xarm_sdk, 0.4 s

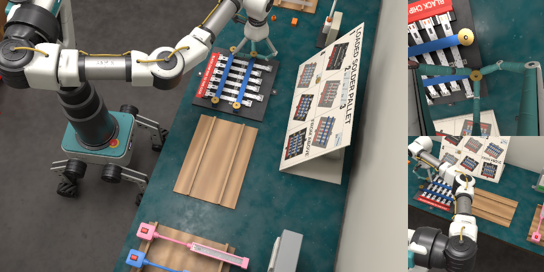R 658 165 8, 0 0 -100, 79 62 0, 19, tips 0 -16 166, 14 7 166, -12 9 166. Base. Camera 674 -793 1253, -10 45 -89, 99 15 -4
arm.set_servo_cartesian([658.4, 165.1, 8.2, -179.9, 0.1, 128.0])
arm.set_gripper_position(91)
arm.move_thumb(0.0, -16.0, 166.3)
arm.move_index(14.3, 7.2, 166.0)
arm.move_middle(-12.1, 9.2, 166.4)
base.move(0.0, 0.0, 0.0)

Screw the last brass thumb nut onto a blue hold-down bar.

arm.set_servo_cartesian([657.6, 165.1, 8.4, -180.2, 0.2, 123.6])
arm.set_gripper_position(12)
arm.move_thumb(0.0, -1.9, 158.2)
arm.move_index(-4.1, 0.9, 156.1)
arm.move_middle(-2.9, -4.0, 160.4)
base.move(0.0, 0.1, 0.0)
